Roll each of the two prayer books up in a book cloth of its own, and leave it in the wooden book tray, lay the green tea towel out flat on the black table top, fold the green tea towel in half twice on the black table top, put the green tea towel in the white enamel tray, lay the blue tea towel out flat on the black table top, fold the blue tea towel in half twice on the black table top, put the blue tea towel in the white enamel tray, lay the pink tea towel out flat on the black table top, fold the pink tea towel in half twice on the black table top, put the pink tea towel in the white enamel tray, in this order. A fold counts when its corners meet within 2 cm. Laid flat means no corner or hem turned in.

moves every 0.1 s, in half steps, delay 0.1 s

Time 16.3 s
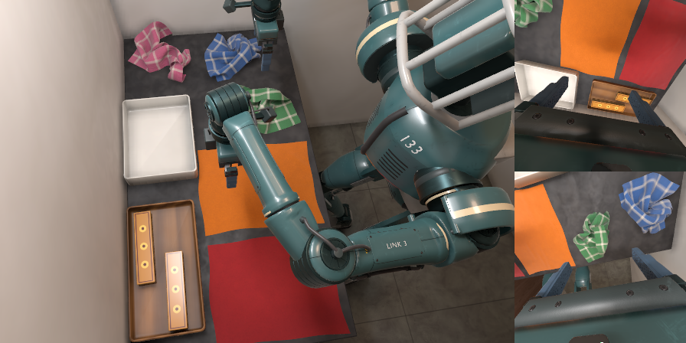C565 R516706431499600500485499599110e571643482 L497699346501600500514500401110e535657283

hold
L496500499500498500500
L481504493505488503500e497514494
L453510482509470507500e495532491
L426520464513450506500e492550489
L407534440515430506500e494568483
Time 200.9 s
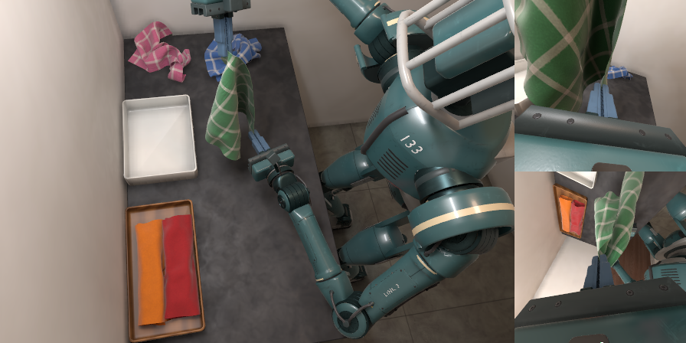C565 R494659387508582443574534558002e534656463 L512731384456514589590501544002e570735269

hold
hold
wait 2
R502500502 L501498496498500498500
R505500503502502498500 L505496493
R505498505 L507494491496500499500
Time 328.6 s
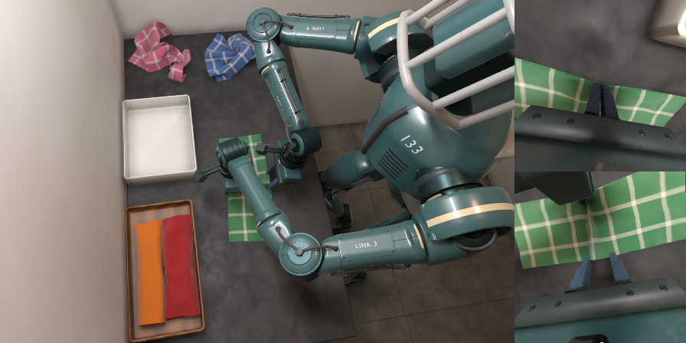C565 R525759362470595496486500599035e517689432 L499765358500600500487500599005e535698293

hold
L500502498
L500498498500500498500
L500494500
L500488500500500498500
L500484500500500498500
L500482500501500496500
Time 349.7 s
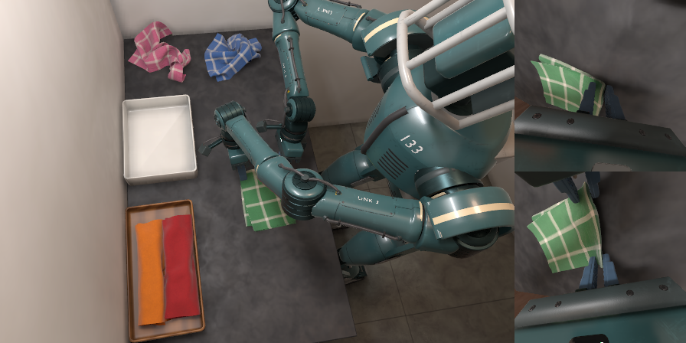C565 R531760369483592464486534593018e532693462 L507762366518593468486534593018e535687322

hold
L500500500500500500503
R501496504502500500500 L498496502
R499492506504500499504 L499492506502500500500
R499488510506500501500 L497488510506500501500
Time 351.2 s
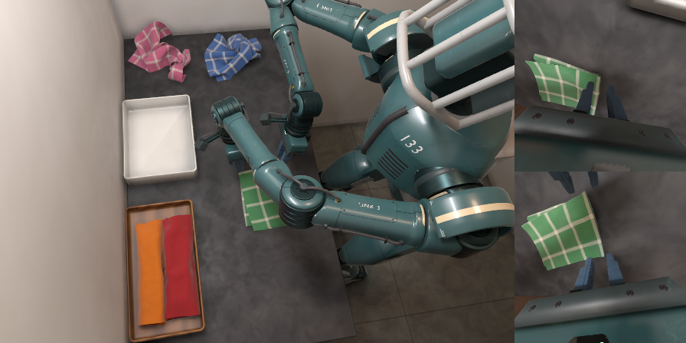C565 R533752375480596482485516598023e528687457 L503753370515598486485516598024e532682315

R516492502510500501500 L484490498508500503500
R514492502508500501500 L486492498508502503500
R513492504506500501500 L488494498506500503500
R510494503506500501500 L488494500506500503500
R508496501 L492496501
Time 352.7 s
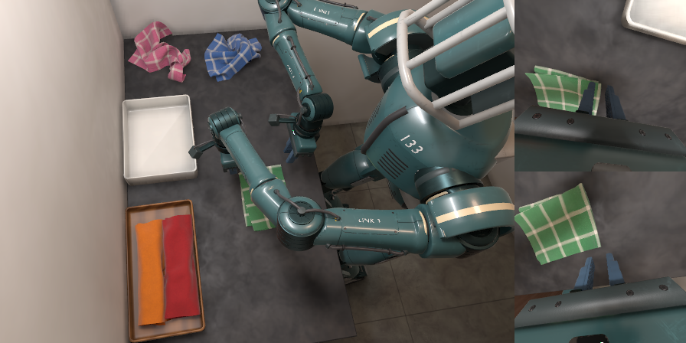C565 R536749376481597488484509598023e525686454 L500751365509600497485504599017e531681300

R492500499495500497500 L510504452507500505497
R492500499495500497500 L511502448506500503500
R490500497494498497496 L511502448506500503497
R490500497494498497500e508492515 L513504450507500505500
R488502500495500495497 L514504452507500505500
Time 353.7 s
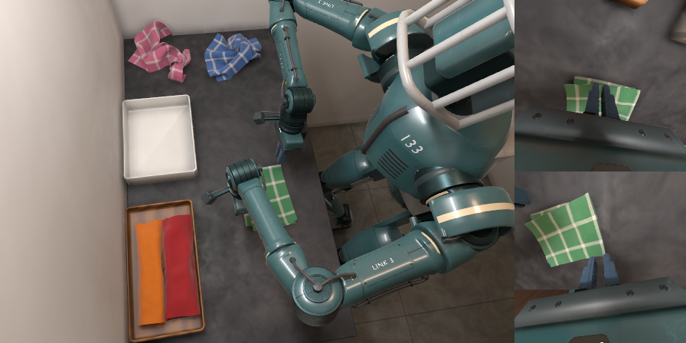C565 R529749374489597477484521596009e529684460 L506753340501600508485492599006e538680269

R463502483493498493500 L505510481504500501500
R463504483493498493500 L506514483504500501500
R463504483495498493500 L506514485502500502494
R463504483495498493500 L506516485502500502500
R463504483495500493491 L504516487502500502500
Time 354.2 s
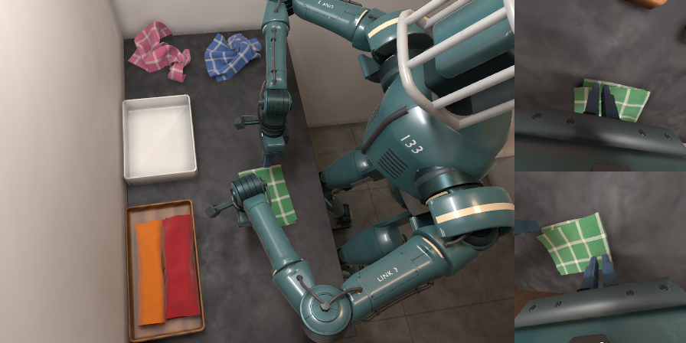C565 R518750369498596471484528595008e528685458 L508756335499599512485488598000e541682263

R466504487495500493500 L503516490502500502500
R470504486495500495500e490496485 L503512492
R476504489497500496500e492500489 L503510494502500500500
R483504492497500496500e494504489 L501506496
R489508493 L502504498
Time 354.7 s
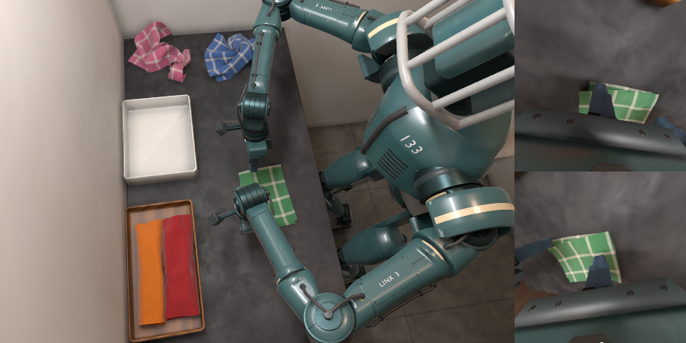C565 R511751365503595468486532594000e526686455 L509759333498599514485486598000e543684261

R489510495498498498500
R491512495
R494514497500500498500
R495514497
R494514497
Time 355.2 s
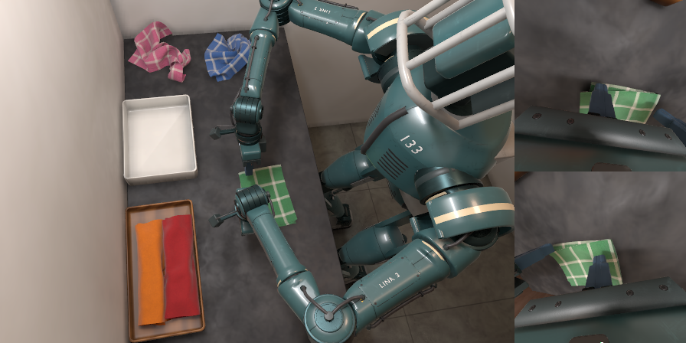C565 R509754364505594467486533593000e525688453 L509760333498599514485486598000e543684260

R496512499498500500500
R498508498
hold
hold
R500500500
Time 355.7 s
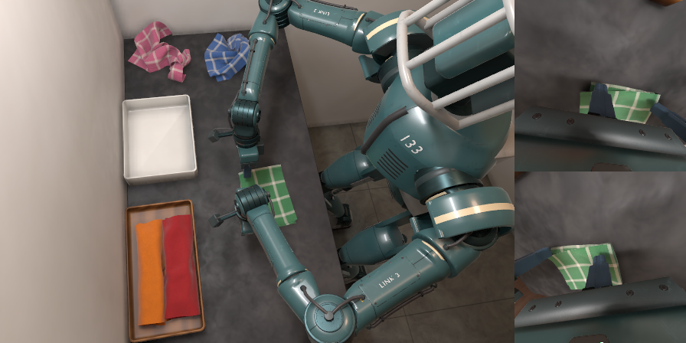C565 R508757364505594466486534593000e525689452 L509760333498599514485486598000e543684261

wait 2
R500504500 L500504500
R500510500 L500508500
R498514500500500498500 L500512498
R498514500 L502512498
R500516498 L502514500
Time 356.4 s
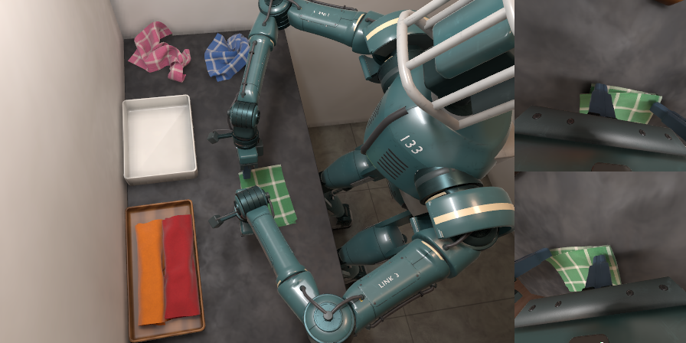C565 R508759364505594466486534593000e525690452 L509762332498599514485486598000e543685261

R500516498 L502514500500500502500
R498512500 L502512500
R498508500 L500508498e500498500
L500504500e498496502
R502502500
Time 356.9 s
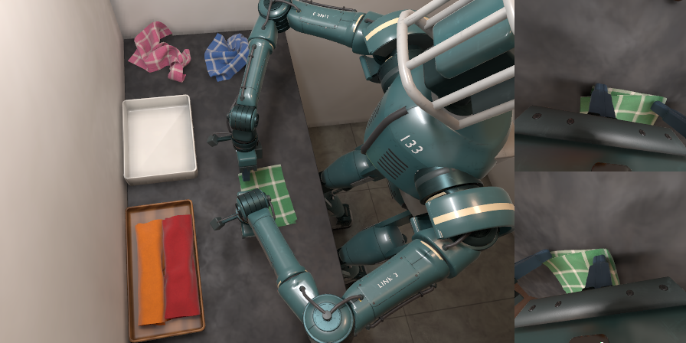C565 R507762363505594466486534593000e525691451 L509764332497599514485486598000e543686261

hold
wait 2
R500502500 L500502498
R500504500 L500506498
R500506500 L500506500
R500506500 L500506502
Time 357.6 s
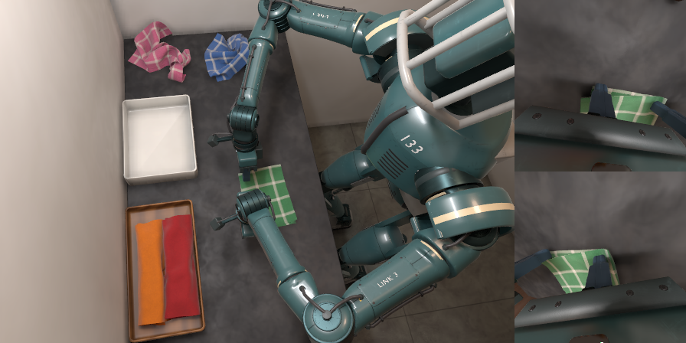C565 R507762363505594466486535593000e525692451 L509765332497599514485486598000e543686261

L500506500
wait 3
R500506502
hold
R501506504
R499504506 L500504500
R499504508
R499506508
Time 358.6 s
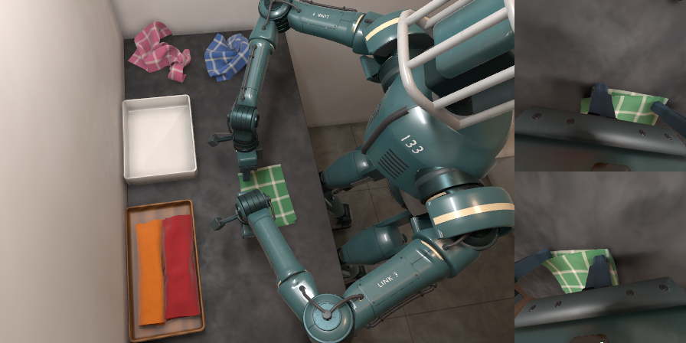C565 R507762364505594466486535593000e525692452 L509765332497599514485486598000e543686261

hold
R499504506 L500506500
R499506508
R499506508
R501504508 L500504500
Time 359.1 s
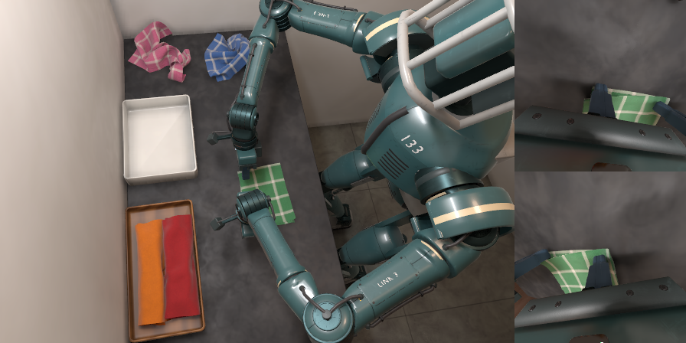C565 R507762365505594465486535593000e526692453 L509765332497599514485486598000e543686261

R501506508
R499506508
R499506508 L500506500
R499506510
R499506510
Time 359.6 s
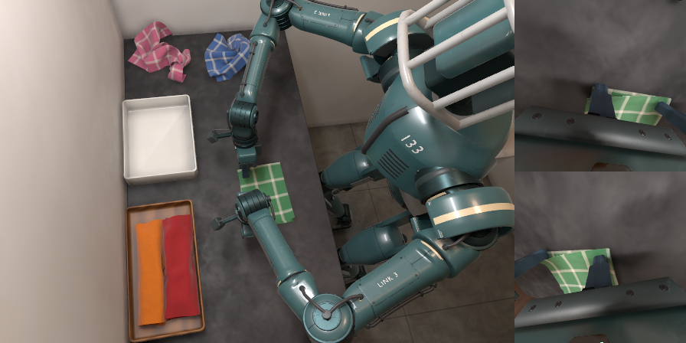C565 R507762367505594465486535593000e527692454 L509765332497599514485486598000e543686261

hold
hold
hold
L500496498
L500486498
L500476500
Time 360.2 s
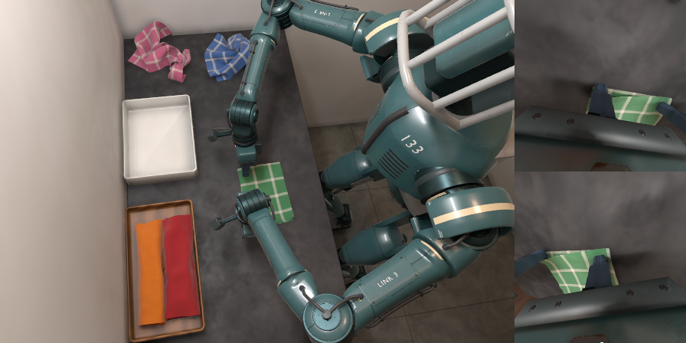C565 R507762367505594465486535593000e527691455 L509764332498599514485486598000e543686261

L500472500500500498500
L498476500
L500482500
L504490501
L510498501
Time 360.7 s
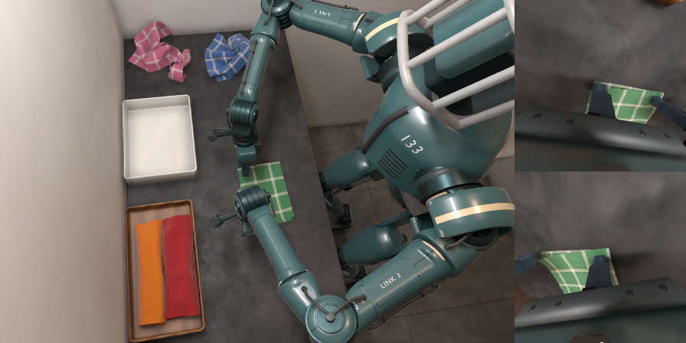C565 R507762367505594466486535593000e527691455 L509758332498599514485486598000e543683260

L516502502
L521502503
L519502503
L514502502
L508506501
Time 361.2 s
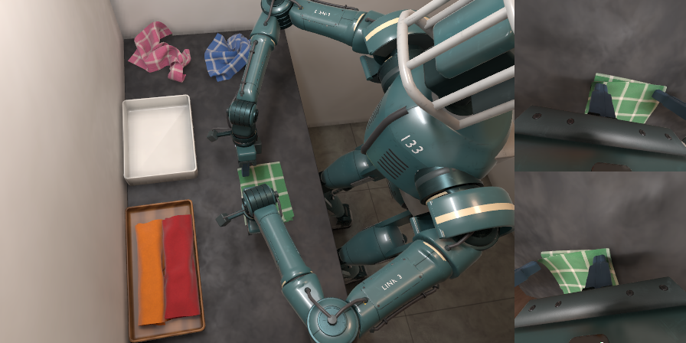C565 R507762367505594466486535593000e527691455 L514758333498599514485486598000e544683259

L504508501
L500512502
L500516500
L500516500
L500516500
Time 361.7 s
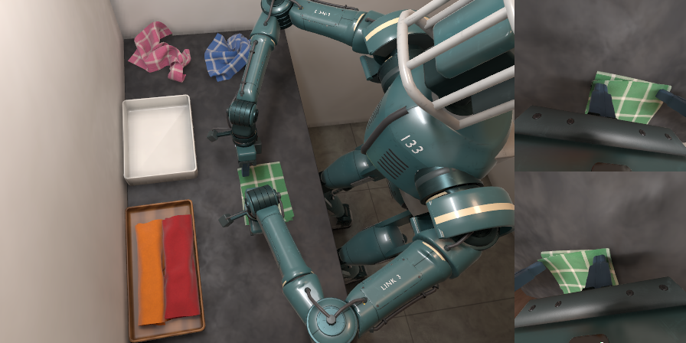C565 R507762367505594466486535593000e527691455 L515762333498599514485486598000e544685259

L500514500
L500510500
L498506500
hold
L500500500
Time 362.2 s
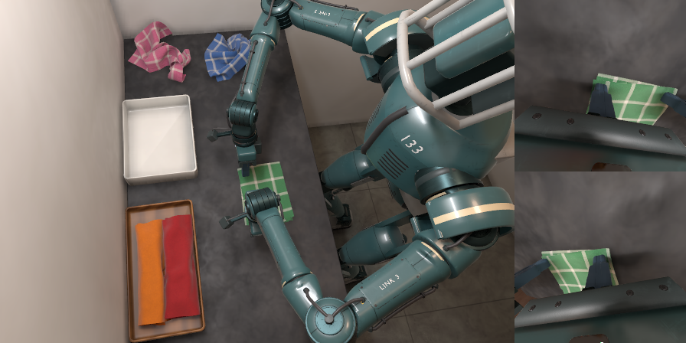C565 R507762367505594466486535593000e527691455 L515764333498599514485486598000e544686259

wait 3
L500502500
hold
L500504500
L498504500
L500504500
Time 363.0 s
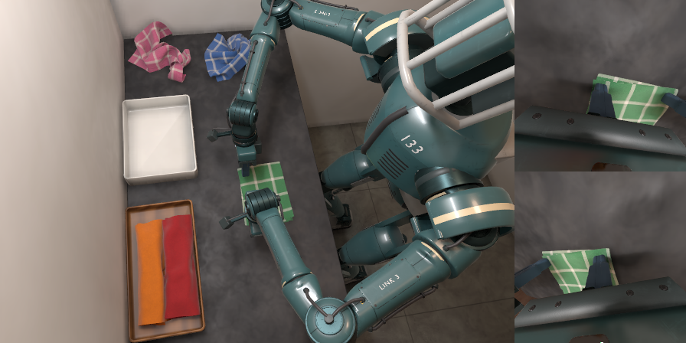C565 R507762367505594466486535593000e527691455 L515764333498599514485486598000e544686259

L500504500
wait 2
L498504500
L494504499
L494502499
L494502499
L492504499
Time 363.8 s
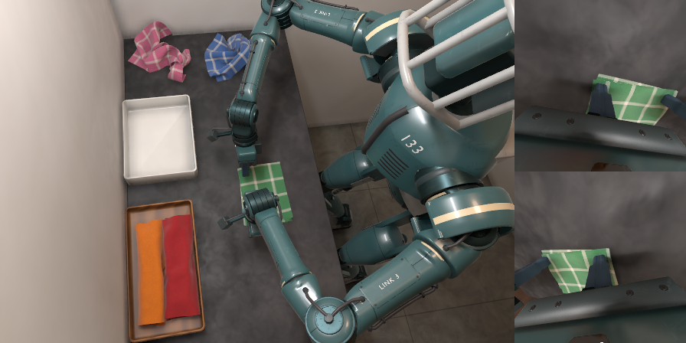C565 R507762367505594466486535593000e527691455 L514764333499599514485486598000e544687260

L492502499
L492502499
L492504499
L492502499
L492502499
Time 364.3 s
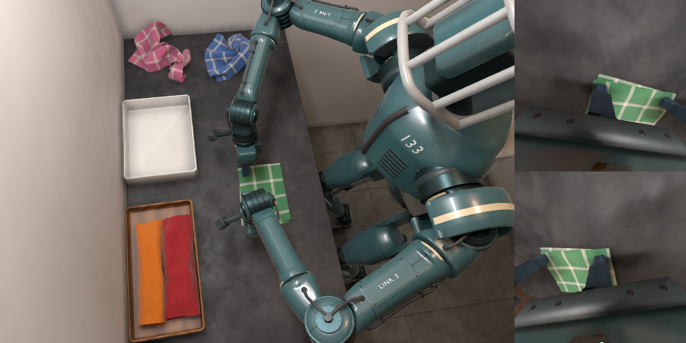C565 R507762367505594466486535593000e527691455 L512765333498599514485486598000e544687260

L492504499
L494502499
L494502499
L492502497
hold
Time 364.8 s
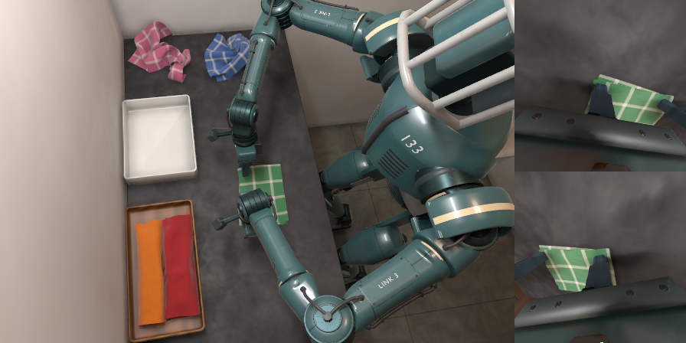C565 R507762367505594466486535593000e527691455 L510764332498599514485486598000e543687261

hold
hold
L498496500
L498488500
L498484500500502502500
L498484500
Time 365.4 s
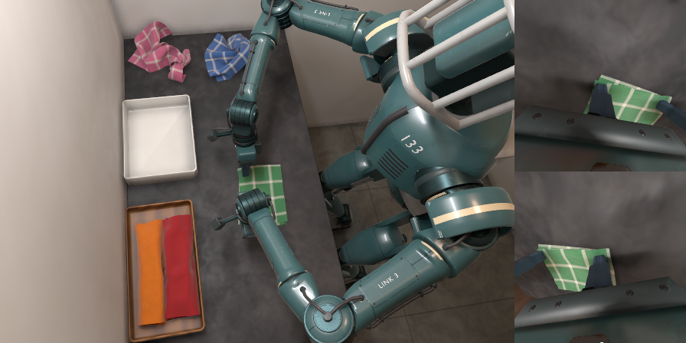C565 R507762367505594466486535593000e527691455 L510762332498599514486486598000e543686260

L492490501
L486494500
L480496501
L478496501
L480498503
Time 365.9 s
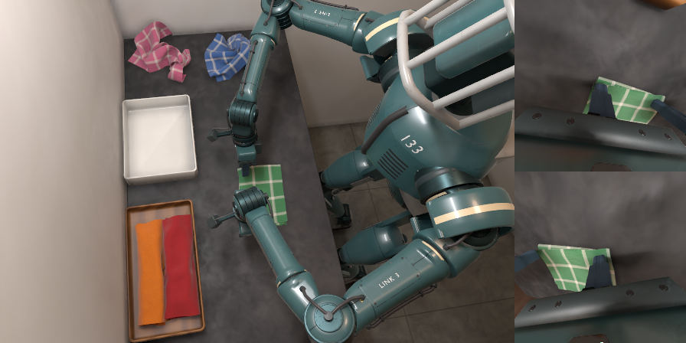C565 R507762367505594466486535593000e527691455 L506761332498599514486486598000e542685261

L484500502
L492504501
L498508502
L500514502
L500518502
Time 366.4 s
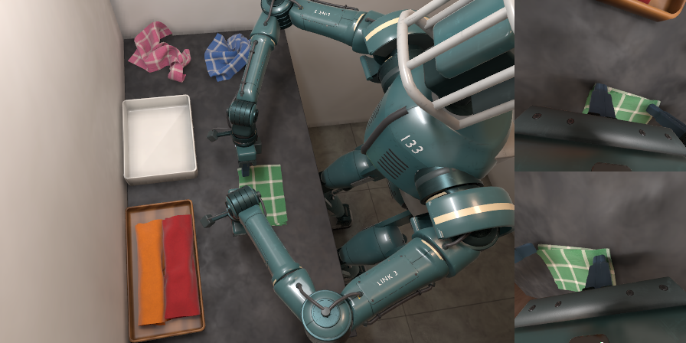C565 R507762367505594466486535593000e527691455 L504761333498599514486486598000e542686263

L500516500
L500512500
L500508500
hold
hold
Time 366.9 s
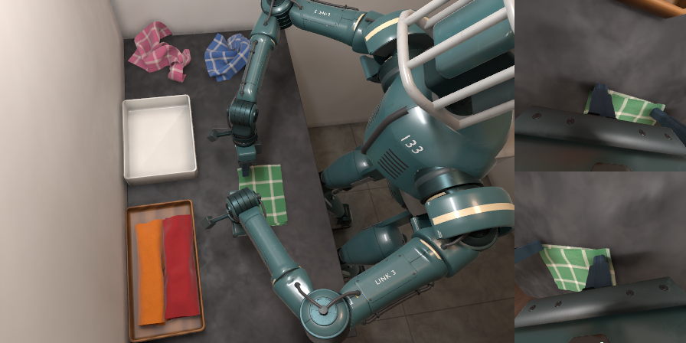C565 R507762367505594466486535593000e527691455 L504765333498599514486486598000e542687263

hold
L500502500
L500504500
R500504502 L500506500
L500506500
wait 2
R500506502
hold
R499506504
R499506506
R499506506
R499504506
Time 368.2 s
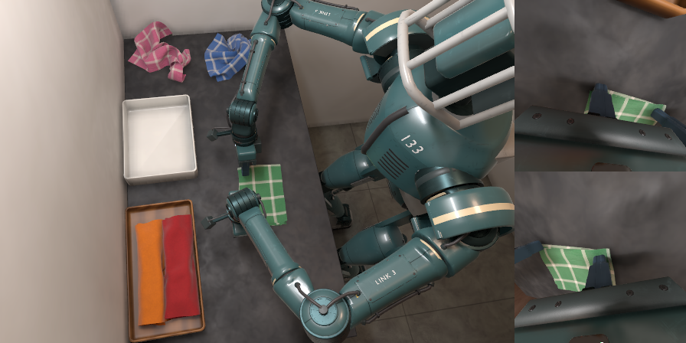C565 R507762368505594465486535593000e527691455 L504765333498599514486486598000e542688263

R499506508
R499506508
R499506508
R499506508
R499506510
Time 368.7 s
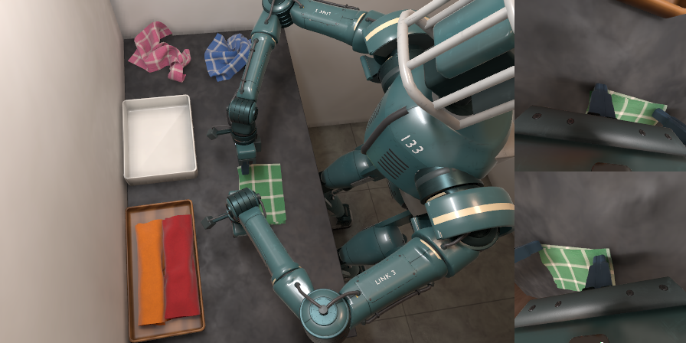C565 R507762369505594465486535593000e528691456 L504765333498599514486486598000e542688263

R499506510 L500504498
R499506510
R499504510 L500504498
hold
L500502500
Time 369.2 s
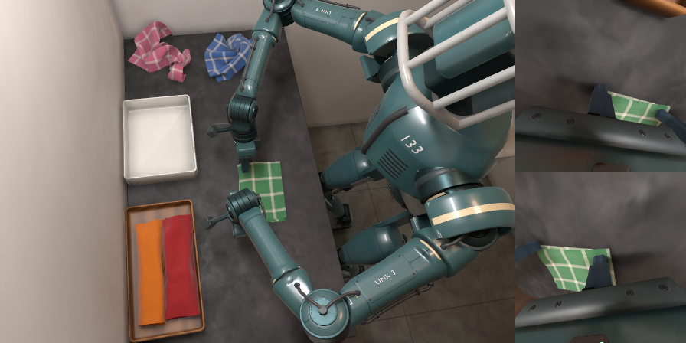C565 R506762371505594465486535593000e529691457 L504765333498599514486486598000e542688263

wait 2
R500500502502500500500
R500492502504500501500
R500484502505502503500
R502480500505502503500
R502482500505500503500
R502484498505500503500
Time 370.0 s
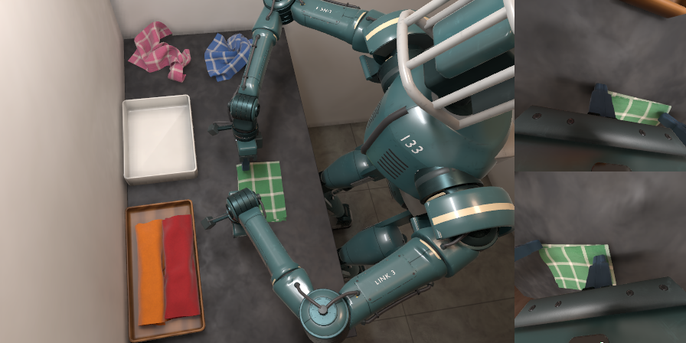C565 R507759371503595469486531594000e528689457 L504765333498599514486486598000e542688263

R503488495505500505500
R509492491505502507500
R516496484505502509500
R519496477506502511500
R524494468508500511500
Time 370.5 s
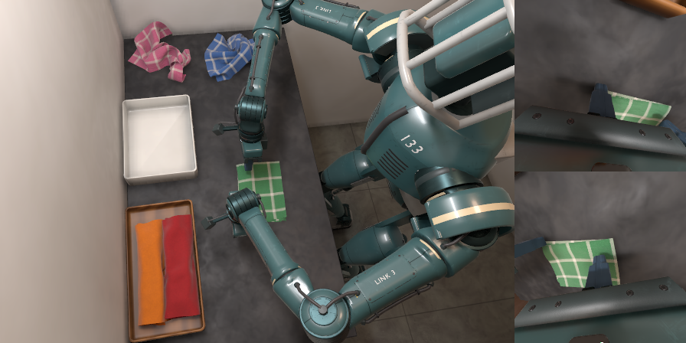C565 R510757368496596473485526595000e526688454 L504765333498599514486486598000e542688263

R529494464508502513500
R533496459508502513500
R534498457508502513500e473502439
R536498455508502515500e473500433
R536496455508502515500
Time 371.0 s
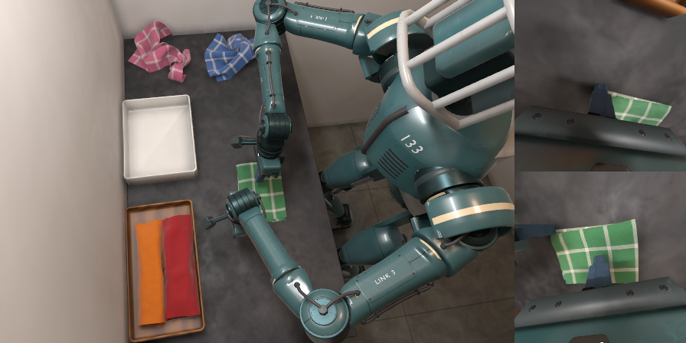C565 R518756358484597481484517597000e519688439 L504765333498599514486486598000e542688263

R534496455508502515500
R532498457508502513500
R531498461506502513500
R528500466506502511500
R524500470505500509500
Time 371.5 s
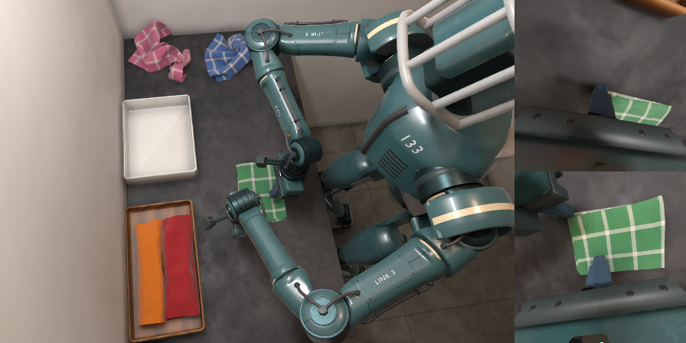C565 R527755346470595488485508598000e516691420 L504765333498599514486486598000e542688263

R519500477505500509500
R516502482505500509500
R512506486503502508500e501502464
R511510488503502506500e502500467
R509512489503500506500
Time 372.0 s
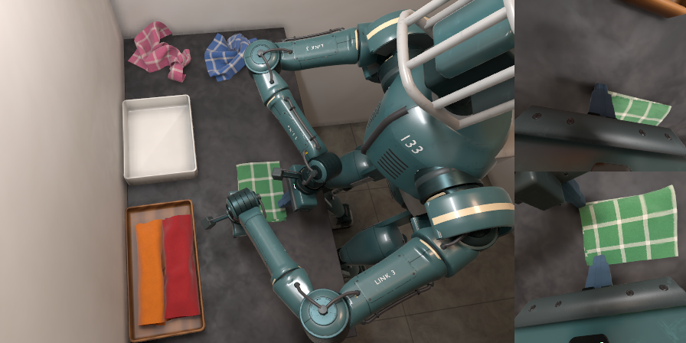C565 R532756341462592492486502599000e516692408 L504765333498599514486486598000e542688263

R509514491503500506500
R507516493503500504500
R505514493503500504500
R505510495
hold
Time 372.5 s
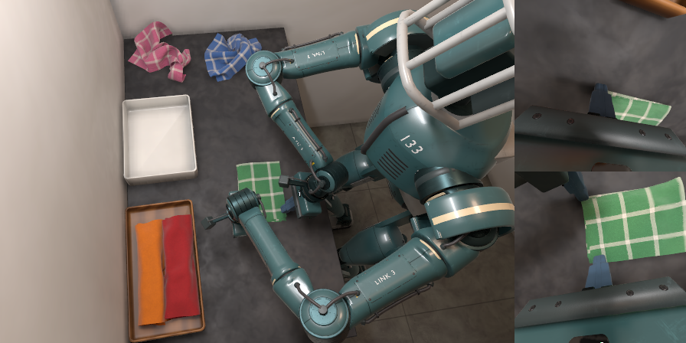C565 R534759339459591495486499599000e517695403 L504765333498599514486486598000e542688263

hold
hold
R498504500
R498508500
R498510498500500502500
R498510498498500502500
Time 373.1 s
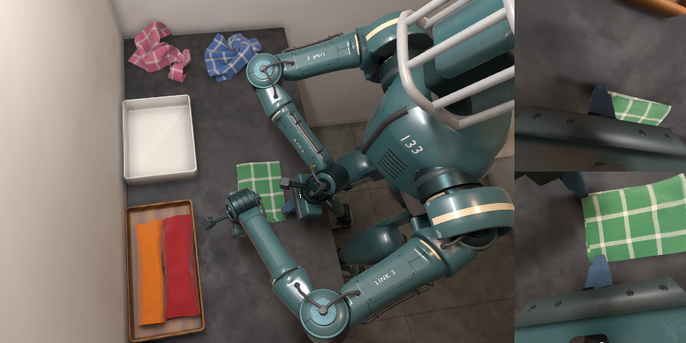C565 R534761339458591495486499599000e517695403 L504765333498599514486486598000e542688263

R498510498
R498508500
R498504498
hold
hold
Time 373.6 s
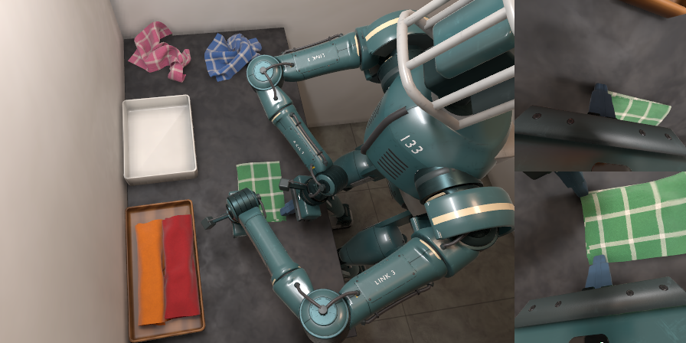C565 R533763338458591494486500599000e517696403 L504765333498599514486486598000e542688263

hold
R500502500
L500504500
R500504500
R500506500
hold
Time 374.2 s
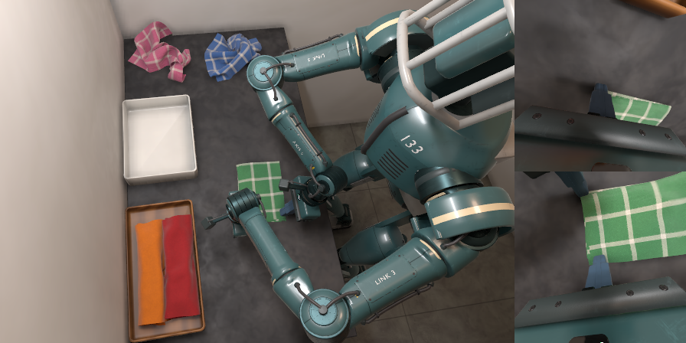C565 R533763338458590494486500599000e518697403 L504765333498599514486486598000e542688263

R500506500
hold
L500506500
R500504500
hold
L500504500
R498504500
R494504499
hold
R494504499
R492504499
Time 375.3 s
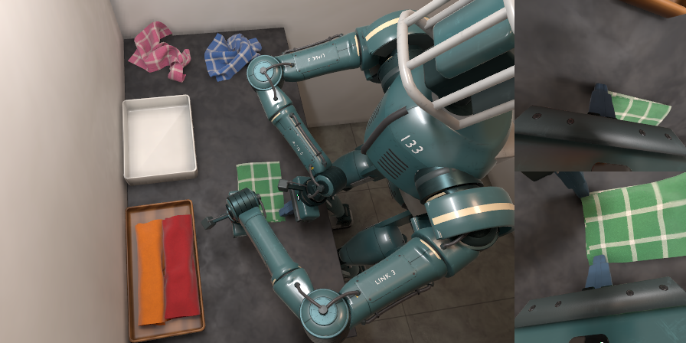C565 R533763338458590494486500599000e518696403 L504765333498599514486486598000e542688263

R492504499
R492504499
R492504499
R492504499
R492504499
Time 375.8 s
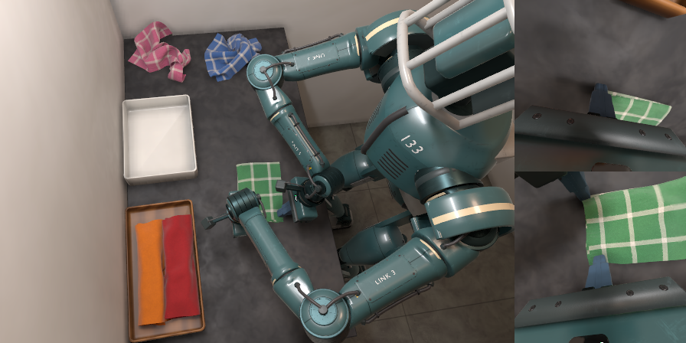C565 R531763337458591494486500599000e517696404 L504765333498599514486486598000e542688263

R492504499 L500506500
R494504499
hold
hold
hold
L498500500
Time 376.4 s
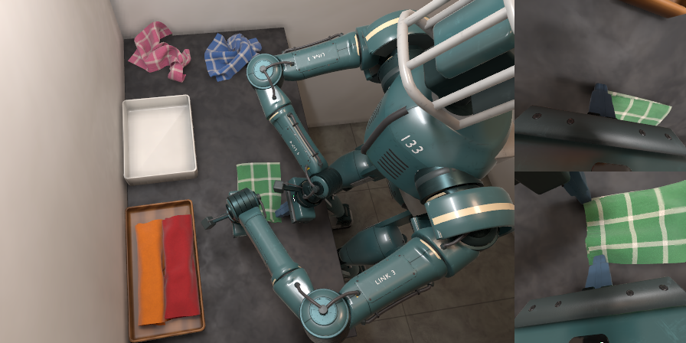C565 R530763337458591494486500599000e517696404 L504765333498599514486486598000e542688263

L498494498
L496486499500498500500
R498504500 L496480501
L496480501
R498502500 L496482499
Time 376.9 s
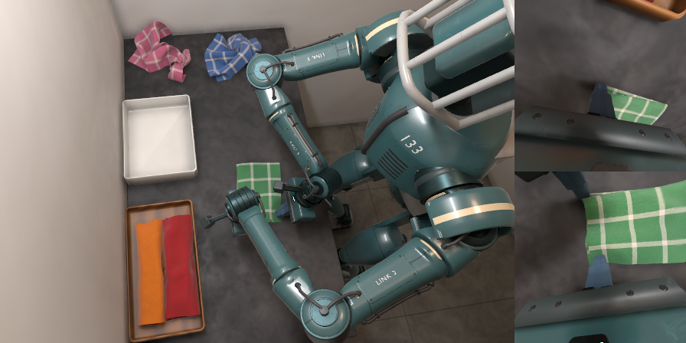C565 R530763337458591494486500599000e517696404 L503761333498599514485486598000e542686263

R500498500 L498484498
R500492500500498500500 L502484498500504498500
R502482502 L503484495500506498500
R502476502500500498500 L503484494500510500510
R502476500 L503484490500514502507
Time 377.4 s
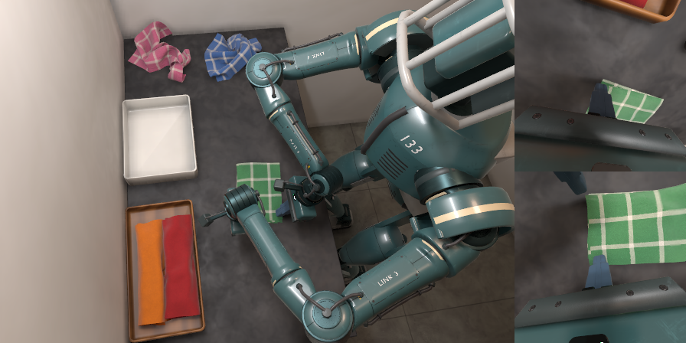C565 R530759337459591494485500599000e517694404 L504757331499599514491486599002e542684262

R500480502502500498500 L502484488502514502508
R499486506501500496500 L504484485502516502500
R496490513499500494510 L506486485500520502504
R493492523499500492507 L506486483500522502500
R490494532498500488506 L505484481502524502503
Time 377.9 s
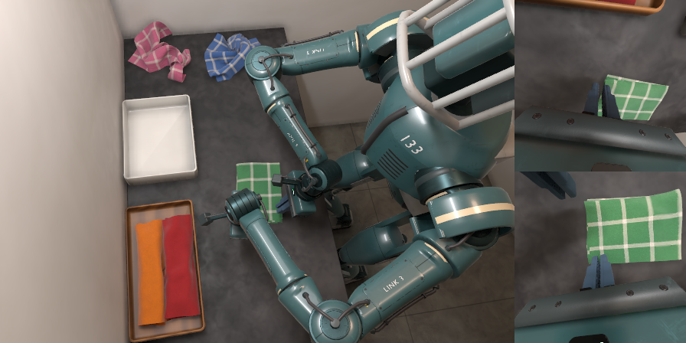C565 R529755341464593493485501599004e516692409 L505753327499599516509485598011e545682257

R485494540498502486500e496484559 L507484481502526502500
R484494549498502486511 L507484479500526502503
R483496553498502484500 L507486479500526502500
R483496555500502484505 L507486479503526504503
R482496557500502484500 L507486479503528504500
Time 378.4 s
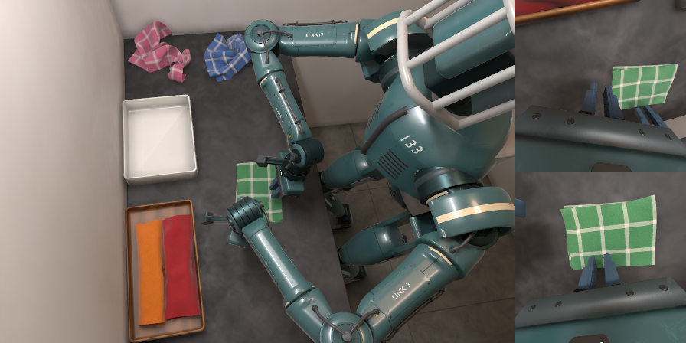C565 R525754353476597493487504599020e516689428 L507749322501599517531484594017e549680252

R481496555498502484505 L509486477503528504503
R483498551498502484500 L509488479502528502500
R484498547500502484503 L507488479502528502503
R485500538500502486500 L507488479503526504500
R488500532501502490500 L507488479503524504500
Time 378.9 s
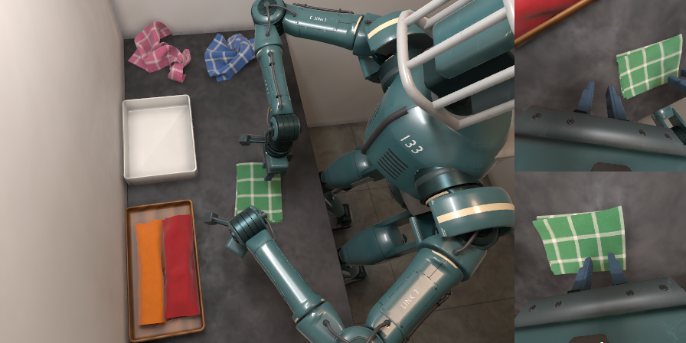C565 R520753366490599491489507599028e521687445 L509745316502598519555483582023e553679247

R491502523499500492500 L505488481501524504500
R493506519499500492504 L505490481501522504504
R492510517501502492500 L506490483502520502500
R492512513501502492500 L506492483502520502500
R494514513499500494500 L504494485502518502500
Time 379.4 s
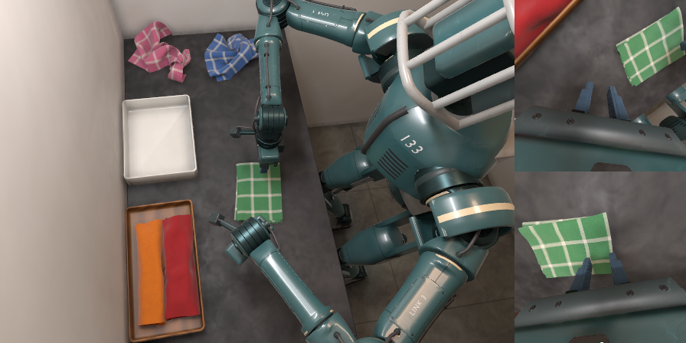C565 R518755372498600491491509599032e523688450 L511742311503598521572483567027e557678243

R495514511499500494500 L505494489502514502503
R497512508 L505494491500510502500
R497508506502500498503 L503496494500508502500
hold
R498502500 L500500500500502500500
